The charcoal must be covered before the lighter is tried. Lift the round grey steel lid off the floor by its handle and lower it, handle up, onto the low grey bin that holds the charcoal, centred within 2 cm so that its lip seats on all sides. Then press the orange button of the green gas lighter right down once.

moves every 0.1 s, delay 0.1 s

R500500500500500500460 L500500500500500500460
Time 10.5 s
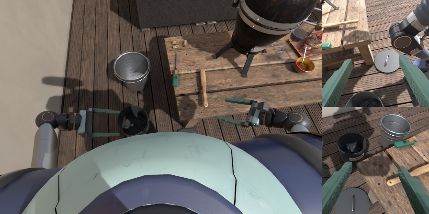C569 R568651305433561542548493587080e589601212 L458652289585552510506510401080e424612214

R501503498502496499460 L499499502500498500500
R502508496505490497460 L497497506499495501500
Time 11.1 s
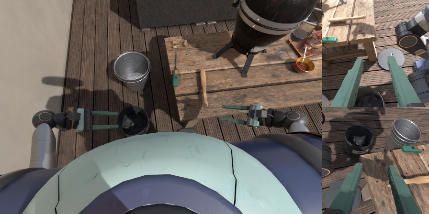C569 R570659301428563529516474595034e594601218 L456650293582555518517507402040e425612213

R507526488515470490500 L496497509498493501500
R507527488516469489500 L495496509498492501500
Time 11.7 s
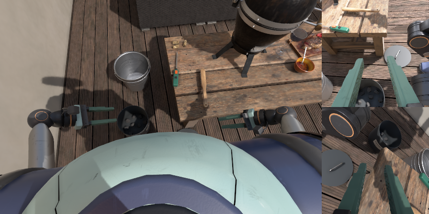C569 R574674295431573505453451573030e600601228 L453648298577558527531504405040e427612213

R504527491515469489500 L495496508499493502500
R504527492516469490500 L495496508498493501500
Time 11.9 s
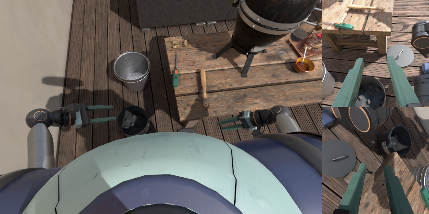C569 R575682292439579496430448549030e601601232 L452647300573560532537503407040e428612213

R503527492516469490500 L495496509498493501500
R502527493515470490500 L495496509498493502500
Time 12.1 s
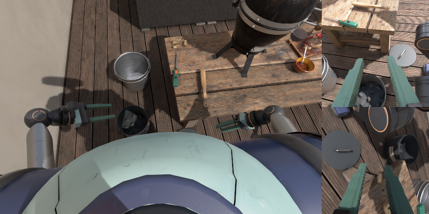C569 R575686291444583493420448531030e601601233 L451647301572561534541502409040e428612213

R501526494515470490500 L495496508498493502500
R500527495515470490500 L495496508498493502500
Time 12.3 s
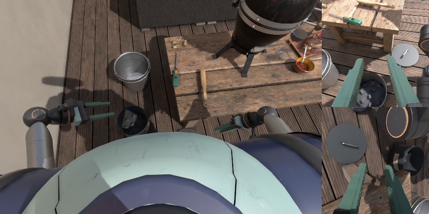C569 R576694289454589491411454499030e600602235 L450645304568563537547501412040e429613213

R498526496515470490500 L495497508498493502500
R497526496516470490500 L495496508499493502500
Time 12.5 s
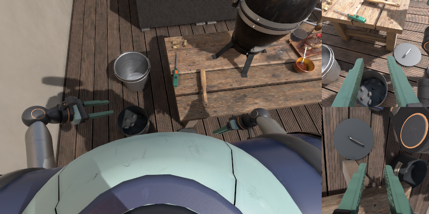C569 R576698288461592491410460481030e600602235 L449645305566564539550501413040e429613213

R497526497516470490500 L495496508499493502500
R496526497515469490500 L496497507498493501500
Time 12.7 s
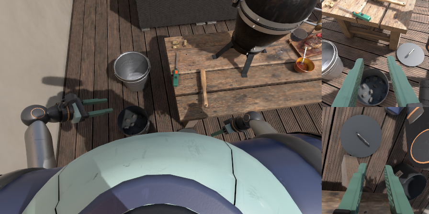C569 R575705287472596495417473451030e598603235 L447644307562566542556501417040e430613214

R495525499515470490500 L497498505498495501500
R495525499515471490500
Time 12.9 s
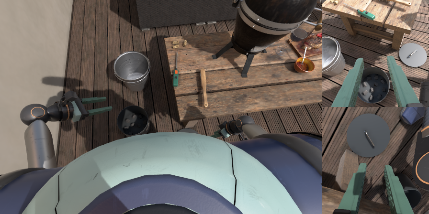C569 R574709287478597498426482435030e598604235 L447643308561567544559500419040e431613214

R494524499515472490500
R494522499514474491500
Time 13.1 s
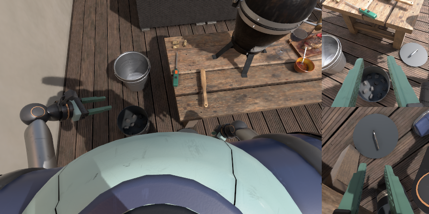C569 R573715287485599505441495419030e596605235 L447643309560567544559500420040e431613214

R495517499511479493500
R496512500507485495500
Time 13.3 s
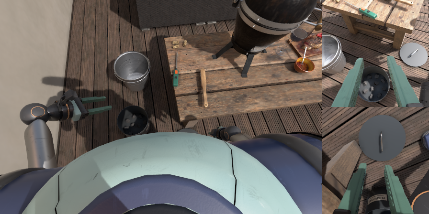C569 R572719286489599512457507410030e594606235 L447643309560567544559500419040e431613214

R498507500504491497500
R499503500502497499500
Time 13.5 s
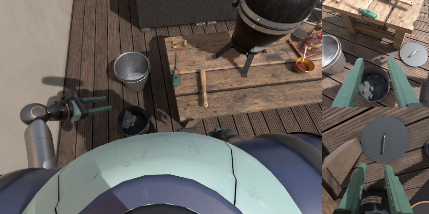C569 R571722287491598516467512406030e592607235 L447643309560567544559500419040e431613214

hold
R500500500
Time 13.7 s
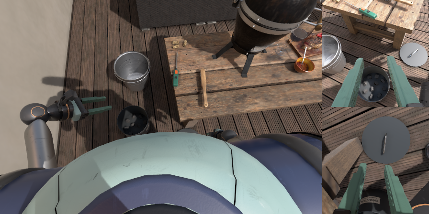C569 R571722286492598517468513406030e591607235 L447643308560567544559500419040e431613214

hold
R500501500 L500501500
R500504500e499505499 L500505500e501505500
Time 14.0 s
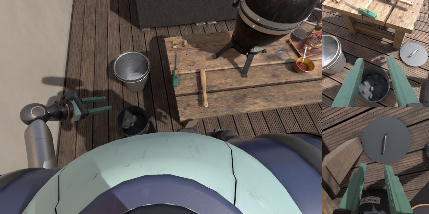C569 R571722287491598517468513406030e591607235 L447643308560567544559500419040e431613214

R499510500e500511499 L500510500e501511500
R500515500e501516499 L500515500e500517500
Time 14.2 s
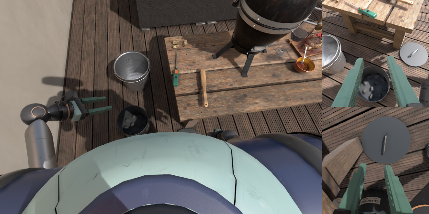C569 R571722287491598517468513406030e591607235 L447644308560567544559500419040e431613214

R501519501e500519500 L500519500e500519500
R500523500e498522502 L500523500e500520500
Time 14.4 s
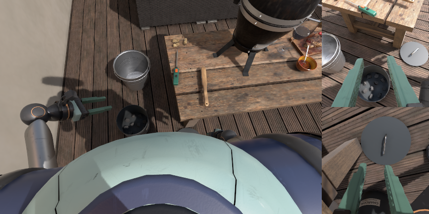C569 R571722287491598517468513406030e591607235 L447644308560567544559500419040e431613214

R499526500e497523503 L500526500e501521499
R500525500e498522502 L500525500e501521499
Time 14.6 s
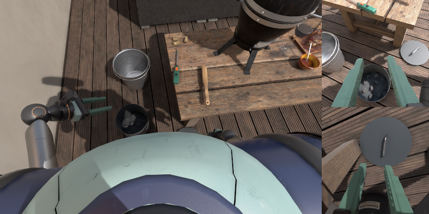C569 R571723287491598517468513406030e590608236 L447645308560567544559500419040e431613214

R501522500e500521501 L500522500e500521500
R501521500e500521500 L500520500e500521500
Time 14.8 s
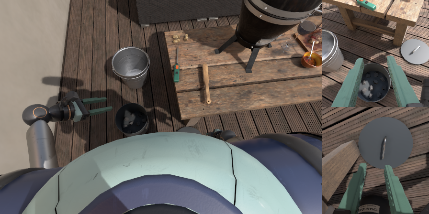C569 R571724287491598517468513406030e590607236 L447645308560567544559500419040e431612214

R500521500e500521500 L500521500e500521500
R500519500e501520499 L500520500e500521500
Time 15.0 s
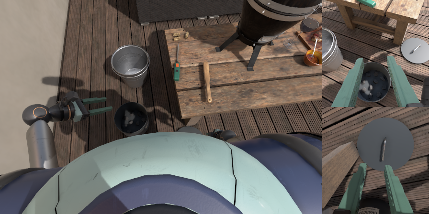C569 R571724287491598517468513406030e590608236 L447645308560567544559500419040e431613214

R500520500e501520499 L500520500e500521500
R501522500e500521500 L500521500e500521500
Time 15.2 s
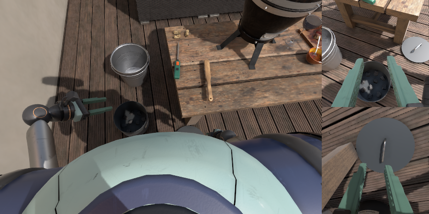C569 R571724287491598517468513406030e590608236 L447645308560567544559500419040e431613214

R500520500e500521500 L500520500e500521500
R500520500e500521500 L500521500e500521500
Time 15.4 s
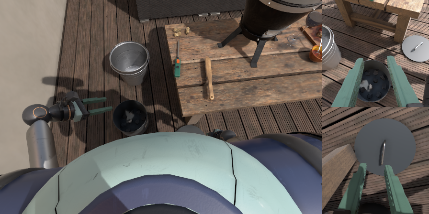C569 R571724287491598517468513406030e590608236 L447645308560567544559500419040e431613214

R500520500e501521499 L500520500e500521500
R500521500e500521499 L500520500e500521500
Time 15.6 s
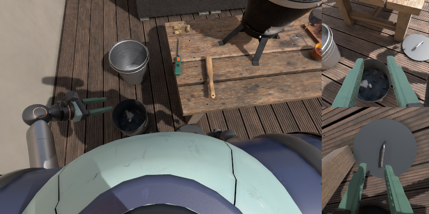C569 R571724287491598517468513406030e590607236 L447645308560567544559500419040e431612214

R500521500e500521499 L500520500e500521500
R500522499e500521500 L500522500e500521500
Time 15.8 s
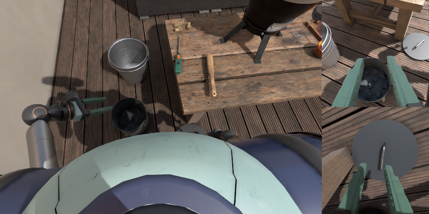C569 R571724287491598517468513406030e590608236 L447645308560567544559500419040e431613214

R500520500e501521500 L500521500e500521500
R500520500e501520500 L500520500e500521500
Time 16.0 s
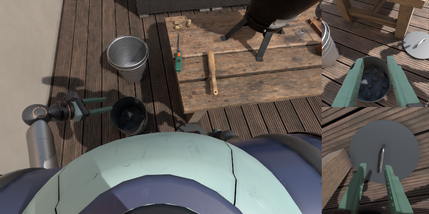C569 R571724286491598517468513406030e590607236 L447645308560567544559500419040e431612214

R500521500e500521500 L500521500e500520500
R500521500e500521500 L500521500e500521500
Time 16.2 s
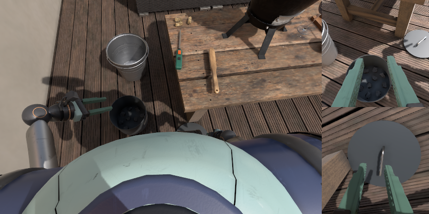C569 R571724286491598516468513406030e590607236 L447645308560567544559500419040e431612214

R500519501e500520499 L500520500e500521500
R500518500e502520498 L500518500e499521500
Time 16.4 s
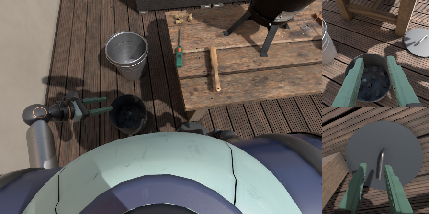C569 R571723287491598517468513406030e590607236 L447645308560567544559500419040e432612214

R500515500e503518496 L500514500e499520500
R500510499e503512497 L500509500e499514500
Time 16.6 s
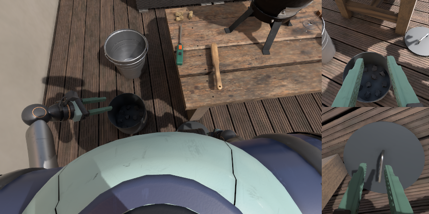C569 R571723287491598517468513406030e591607236 L447644308560567544559500419040e431612214

Re501505499
hold
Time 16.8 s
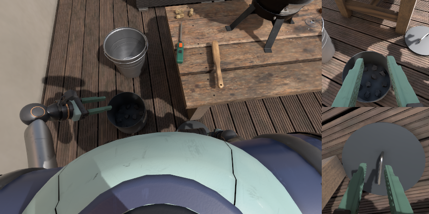C569 R571722287492598517468513406030e591607235 L447643308560567544559500419040e431613214

L500501500
hold
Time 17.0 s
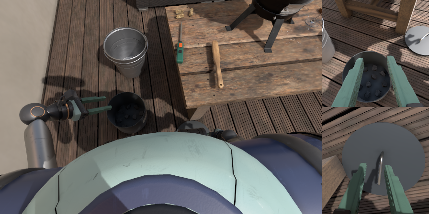C569 R571722286492598517468513406030e591607235 L447643308560567544559500419040e431613214

hold
hold
Re505498505
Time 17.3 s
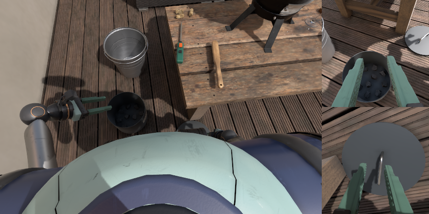C569 R571722286491598517468513406030e591607235 L447643308560567544559500419040e431613214

Re511496511
Re513495514
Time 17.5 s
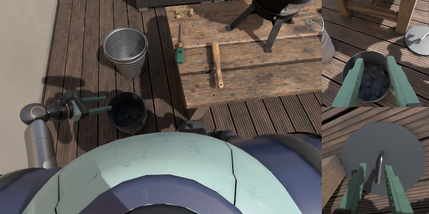C569 R571722287491598517468513406030e593606237 L447643308560567544559500419040e431613214

Re512495514
R501500499e511495515
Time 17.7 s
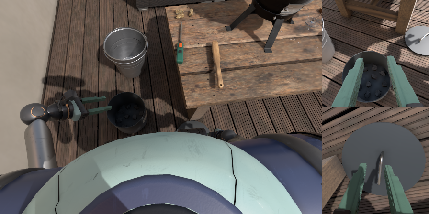C569 R571722287492598517468513406030e595606238 L447643308560567544559500419040e431613214

R500501499e508495514
R495507500499499500500e497502513
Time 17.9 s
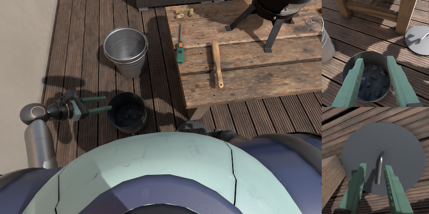C569 R571722287492598517468513406030e597605241 L447643308560567544559500419040e431613214

R487515502e484510511
R482521503499498499500
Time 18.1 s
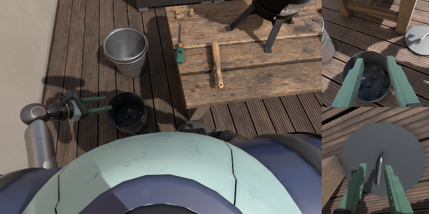C569 R570723287492598516468513406030e597605244 L447643308560567544559500419040e431613214

R481523503
R484521503500499499500
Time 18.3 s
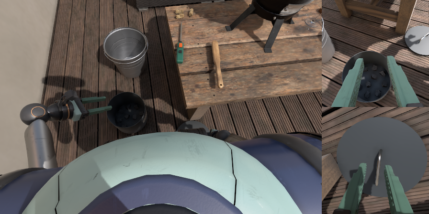C569 R566728287492598516469512406030e592608247 L447643308560567544559500419040e431613214

R490518502500499499500
R494517502
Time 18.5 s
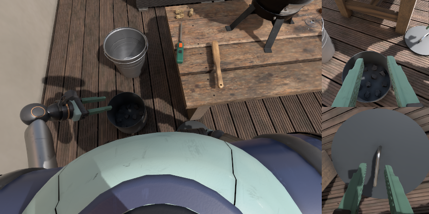C569 R562733288492599515470512405030e583611251 L447643308560567544559500419040e431613214

R496516501
R498513501
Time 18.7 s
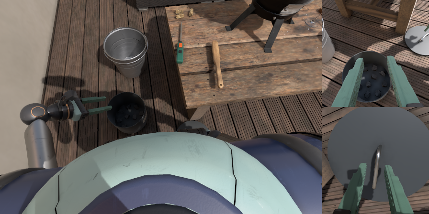C569 R561737288492599515471512405030e577613254 L447643308560567544559500419040e431613214

R498512501499500500500
R499510502
